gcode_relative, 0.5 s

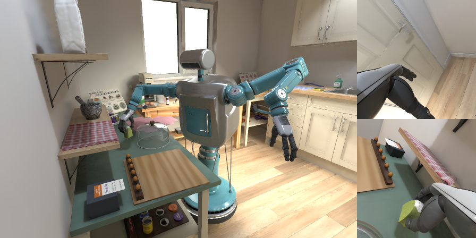R 477 -330 138, 0 0 -100, 100 3 0, 40, tips 15 19 124, 24 74 125, 6 74 125. L 349 530 210, 0 0 -100, -73 -68 0, 96, tips 15 12 123, 21 -106 124, 4 -106 125. Base. Camera 1104 655 556, -72 -63 -30, -65 76 -2

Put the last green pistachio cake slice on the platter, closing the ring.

T1 G91 G1 X-58.0 Y-124.1 Z0.1 A0.1 B-0.1 C-16.2 S25.1
